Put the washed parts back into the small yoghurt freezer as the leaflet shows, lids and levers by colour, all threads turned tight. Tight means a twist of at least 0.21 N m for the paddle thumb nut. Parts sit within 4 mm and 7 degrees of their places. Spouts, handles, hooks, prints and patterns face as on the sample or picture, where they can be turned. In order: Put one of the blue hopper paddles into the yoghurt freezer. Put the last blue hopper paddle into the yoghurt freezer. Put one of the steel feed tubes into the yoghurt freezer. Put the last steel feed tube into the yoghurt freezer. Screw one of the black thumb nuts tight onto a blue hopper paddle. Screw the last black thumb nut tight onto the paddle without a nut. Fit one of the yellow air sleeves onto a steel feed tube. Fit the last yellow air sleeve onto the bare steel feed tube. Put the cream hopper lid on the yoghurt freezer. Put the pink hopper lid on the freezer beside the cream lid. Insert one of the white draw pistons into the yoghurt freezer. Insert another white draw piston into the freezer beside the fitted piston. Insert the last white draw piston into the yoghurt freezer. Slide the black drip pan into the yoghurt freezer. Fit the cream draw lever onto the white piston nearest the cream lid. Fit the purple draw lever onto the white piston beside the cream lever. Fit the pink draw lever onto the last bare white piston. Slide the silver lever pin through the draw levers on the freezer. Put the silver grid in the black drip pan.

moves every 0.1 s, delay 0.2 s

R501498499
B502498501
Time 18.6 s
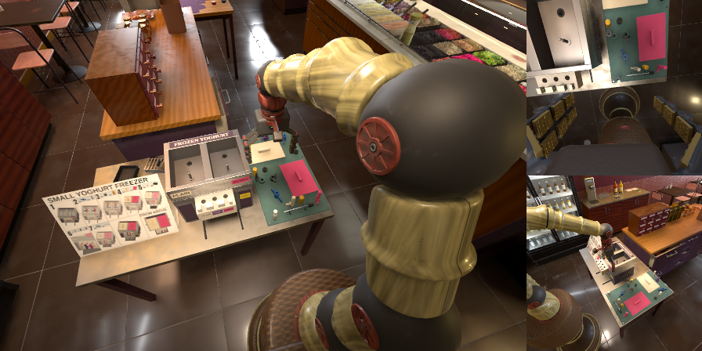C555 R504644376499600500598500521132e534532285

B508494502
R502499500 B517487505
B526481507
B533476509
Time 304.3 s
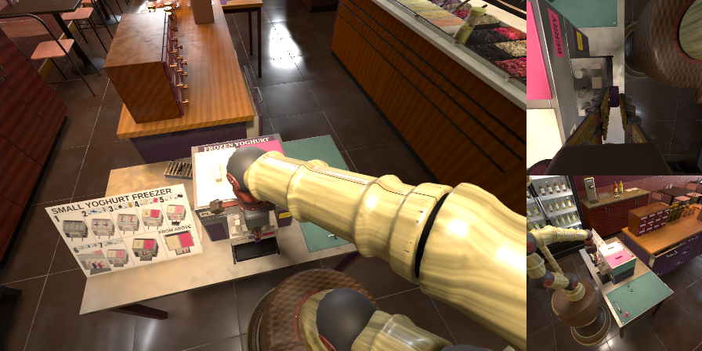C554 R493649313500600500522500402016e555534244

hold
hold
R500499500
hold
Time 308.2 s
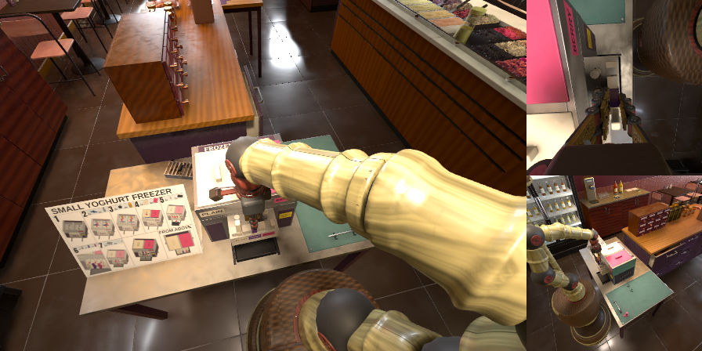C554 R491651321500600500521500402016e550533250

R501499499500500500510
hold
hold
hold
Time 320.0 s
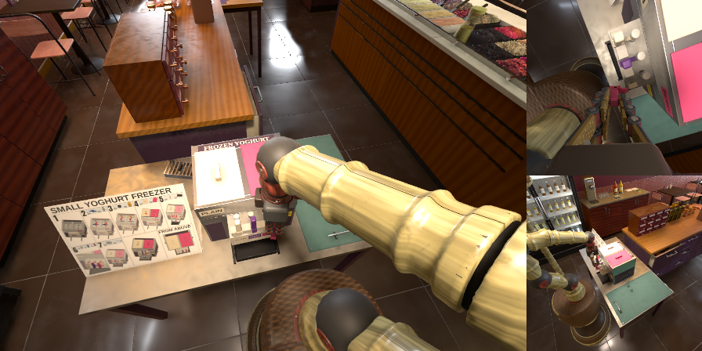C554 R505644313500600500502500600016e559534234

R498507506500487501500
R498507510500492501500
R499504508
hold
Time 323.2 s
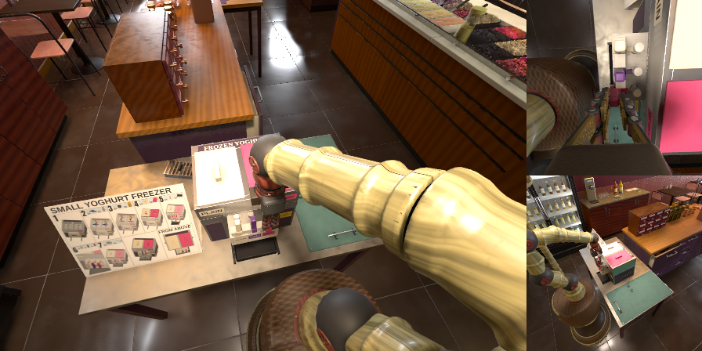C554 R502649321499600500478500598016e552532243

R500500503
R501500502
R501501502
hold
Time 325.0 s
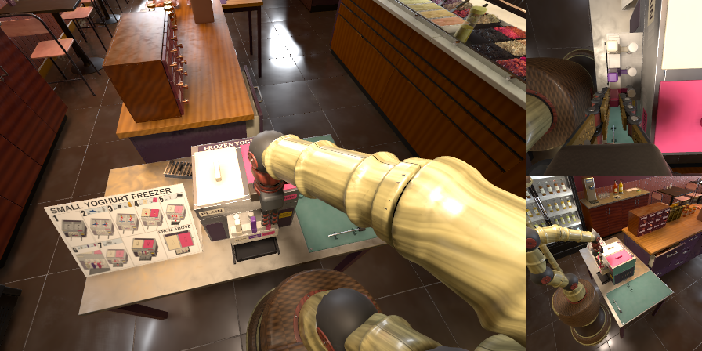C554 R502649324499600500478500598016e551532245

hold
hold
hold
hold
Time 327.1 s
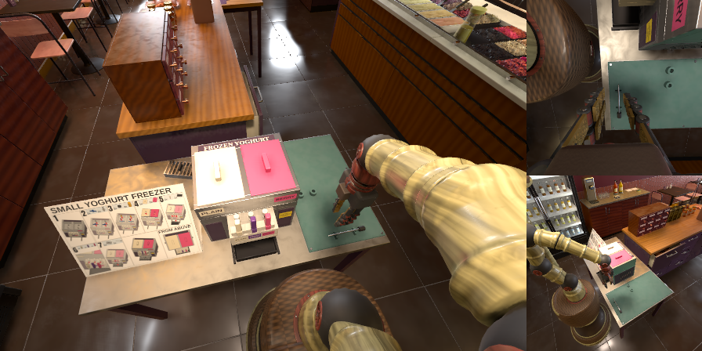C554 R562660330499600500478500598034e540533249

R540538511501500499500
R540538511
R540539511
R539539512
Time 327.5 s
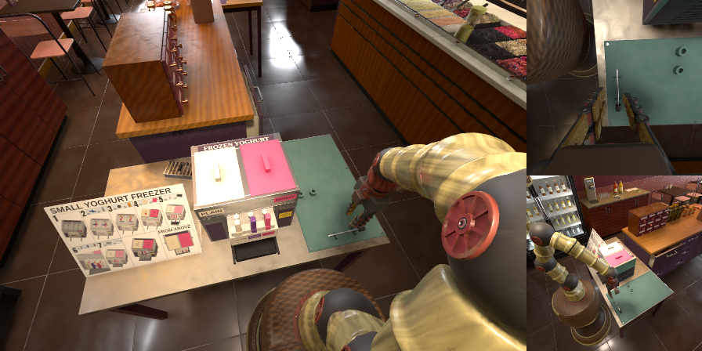C554 R577675335499600500478499598034e548535268

R538539512
R536539511
R531538509
R521533506
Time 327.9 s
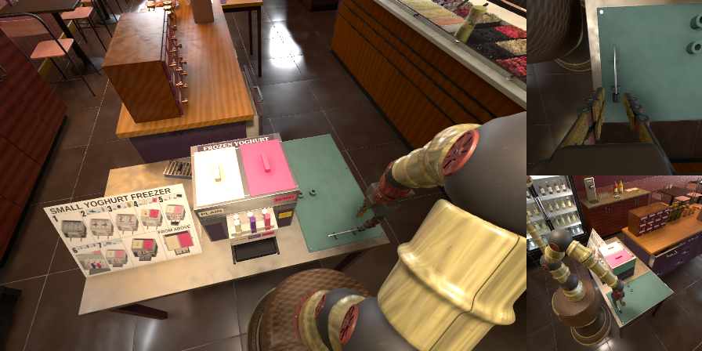C554 R593691340499600500478499598034e561542285

R510527502
R502515500
hold
hold
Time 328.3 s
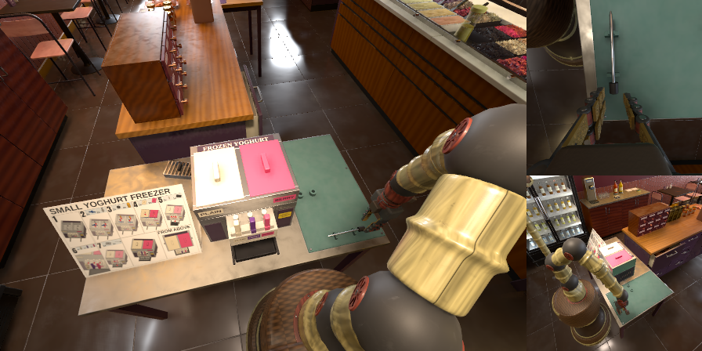C555 R600704342499600500478499598034e568548294

hold
R500499499
hold
hold
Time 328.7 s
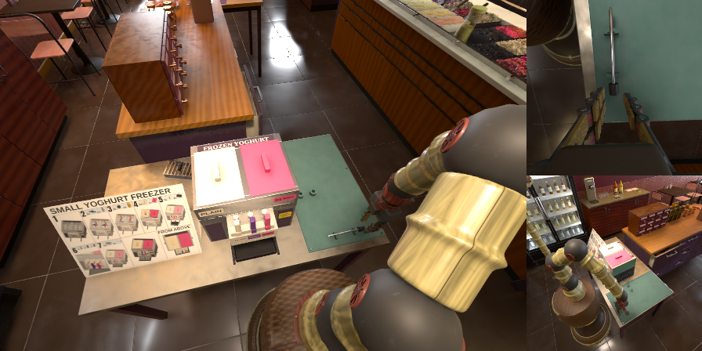C554 R600705342500600501478499598034e568548294

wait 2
R498506499
R497514498
R498518498
R499515499
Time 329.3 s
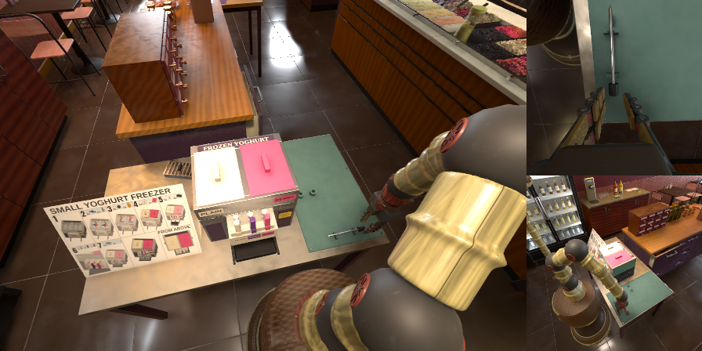C554 R600707342500600501478499598034e569550296

R499508499
hold
R500498499
hold
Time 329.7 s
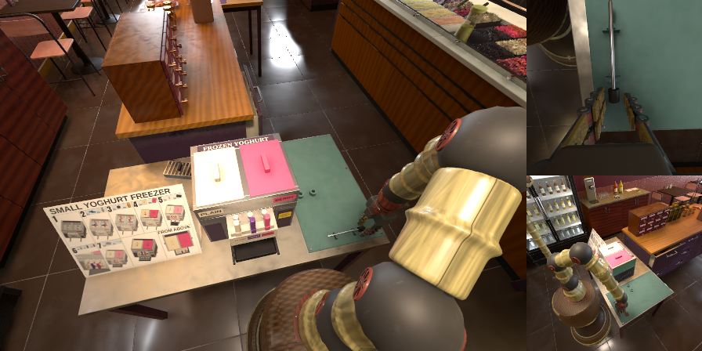C555 R599712342500600501478499598034e570552298

hold
R499499500500501500466
R499499499
hold
hold
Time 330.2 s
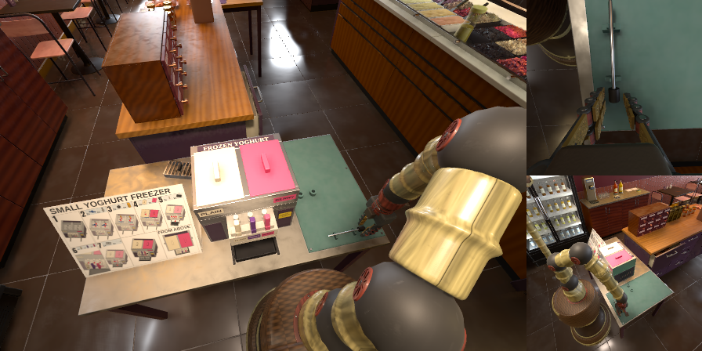C554 R600712342500600501479499598034e570552298

hold
hold
hold
hold
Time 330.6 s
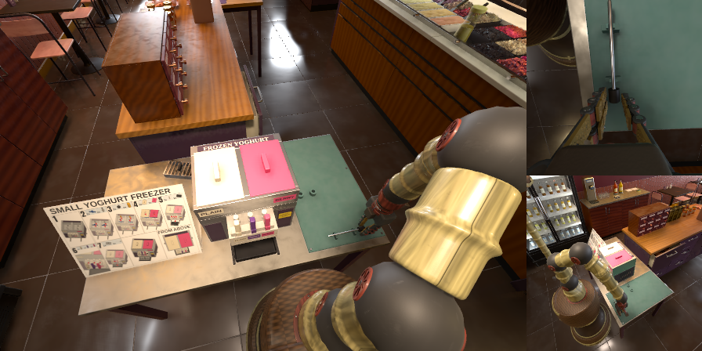C554 R600712342500600501479499598020e570552298

hold
hold
hold
hold
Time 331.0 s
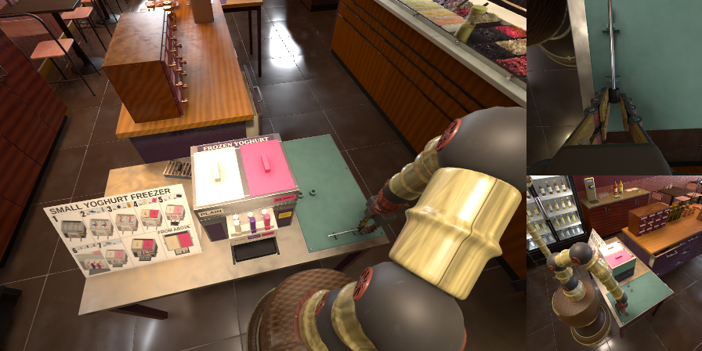C554 R600712342500600501479499598018e570552298

R499486499
R496474499
R485463498
R472461495500500500500
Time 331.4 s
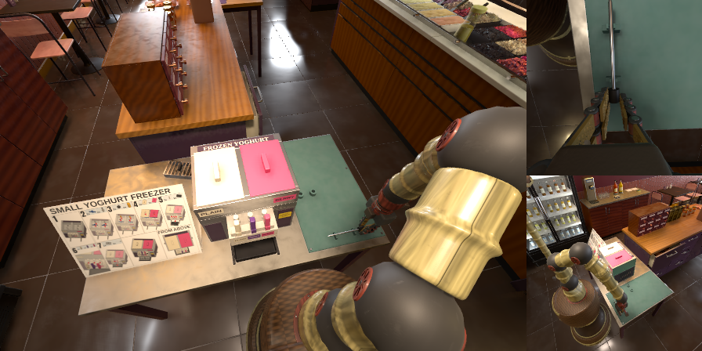C555 R599709342500600501479499598018e568550295

R464458495
R460459495
R460460495
R459461494
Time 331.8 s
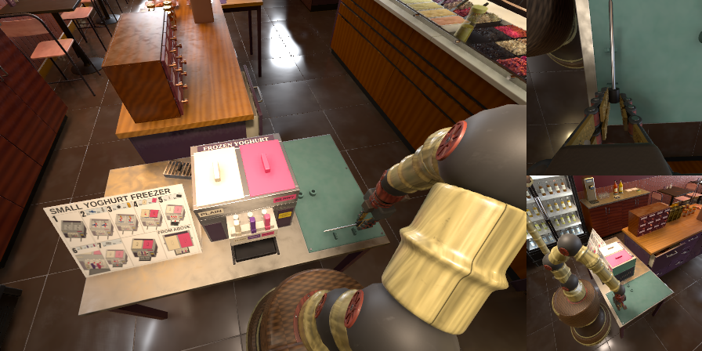C554 R589694341501600501479499598018e556541282

R459461494
R459461494
R459462494
R458463494
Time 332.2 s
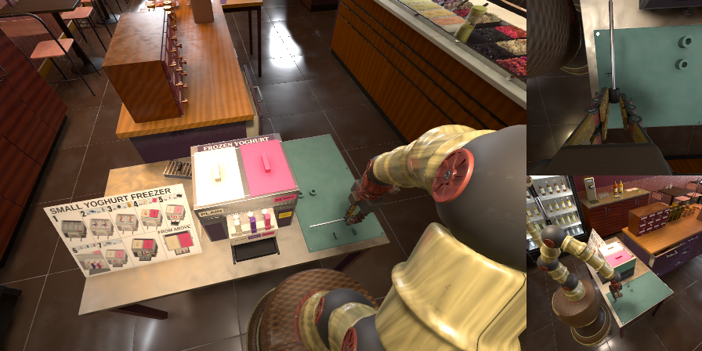C554 R572679339501600501479499598018e546535266

R457468494
R458474492
R464484493499499501500
R473492494
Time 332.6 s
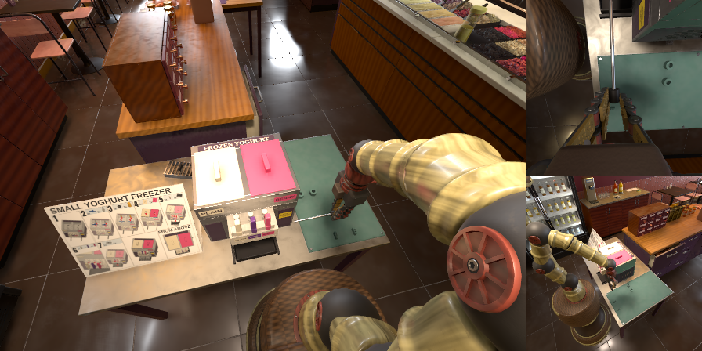C554 R555665336501600501479499598018e542533252

R485498496
R495499498500500501500
R500499499
hold
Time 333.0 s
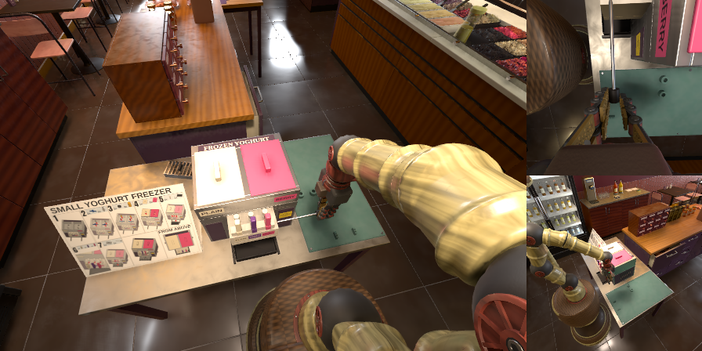C554 R546662334501600501478499598018e543532249

hold
R500499499
R497500498500500501500
R495500498
R495499498
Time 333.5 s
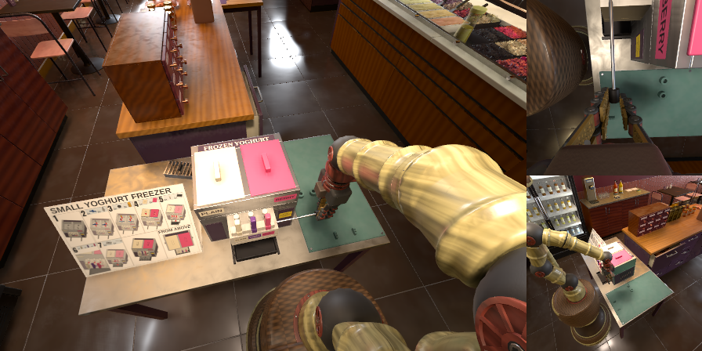C554 R546663334500600501478499598018e542533249

R495499498
R495499498
R494499498
R494498498
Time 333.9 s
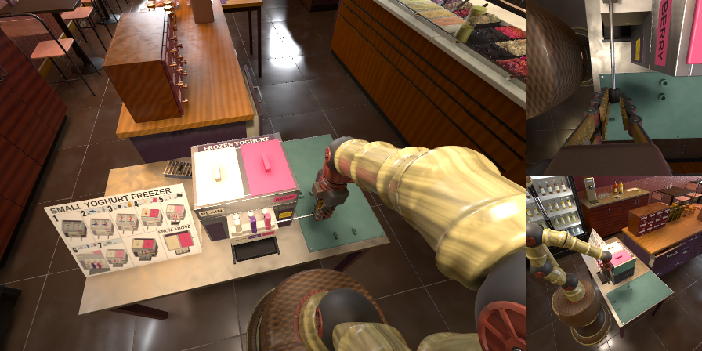C554 R543663334500600501478499598018e543533249

R494499498
R493499498
R493499498
R493499498
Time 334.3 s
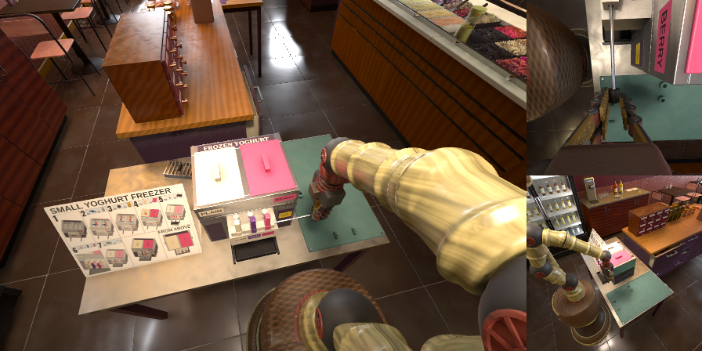C554 R541663333500600501478499597018e543533248

R493499498
R493499498
R493499498
R493499497
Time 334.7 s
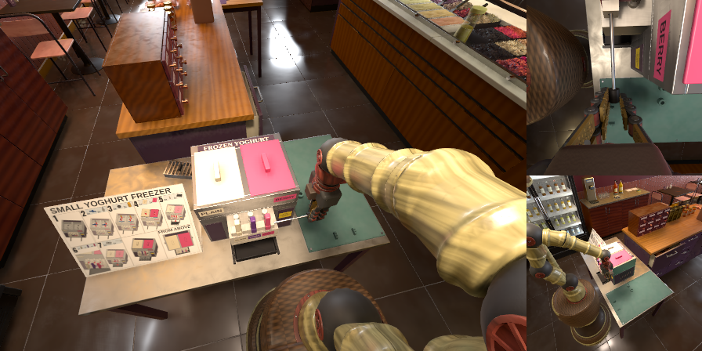C554 R538663333500600501477499597018e543533248

R494499497
R494499498
R493499498
R493499498
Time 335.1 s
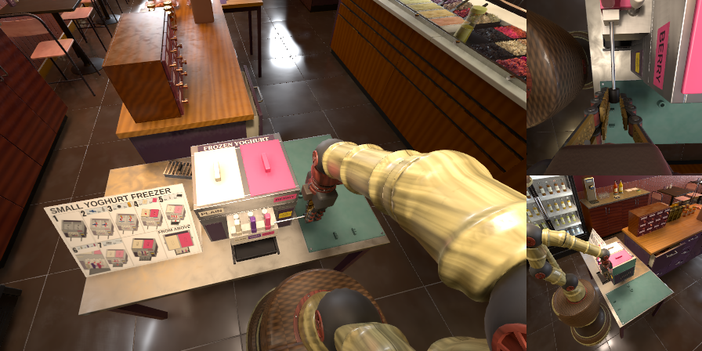C554 R536663332500600501478499597018e543533248

R493499498
R493499498
R493499498
R494499498
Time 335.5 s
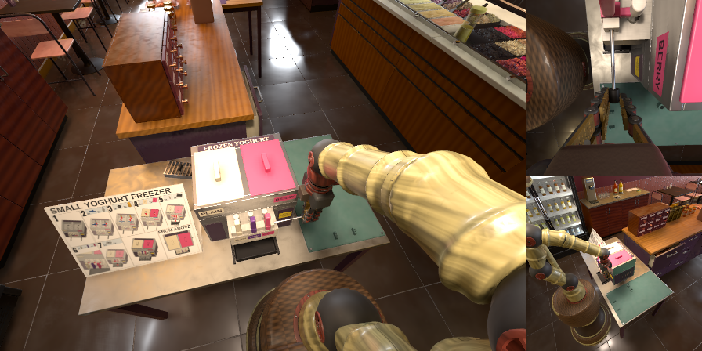C554 R533663332500600501477499597018e544533248

R494499498
R493499498
R493498498
R493498498
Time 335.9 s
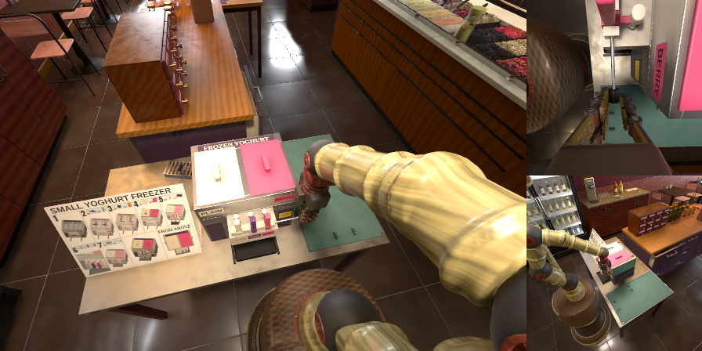C554 R531663331500600501477499597018e544533248

R493499498
R493499498
R494499498
R494499498
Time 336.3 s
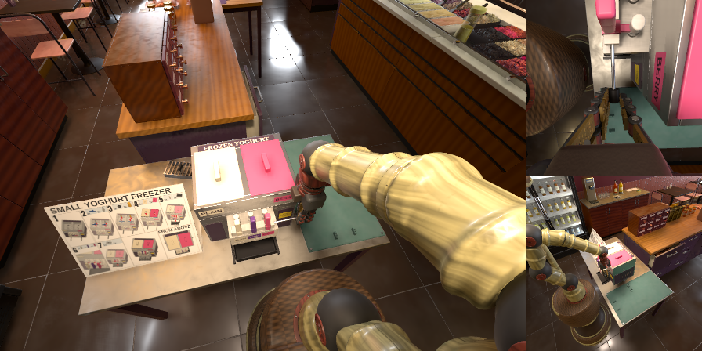C554 R528663331500600501477499597018e545533248

R493499498
R493499498
R493498498
R493498498
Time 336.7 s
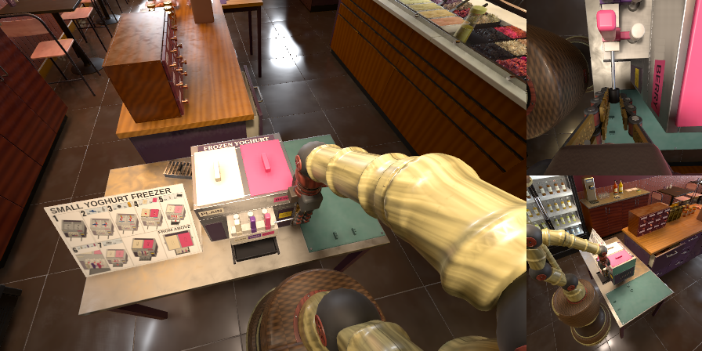C554 R526663330500600501477499597018e545533248

R493499498
R493499498
R494499499
R494498499
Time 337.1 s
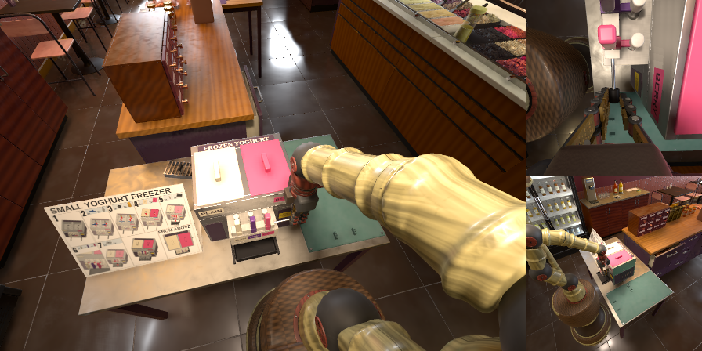C554 R523663330500600501478499597018e545533248

R493498498
R493499498
R493499498
R494499498
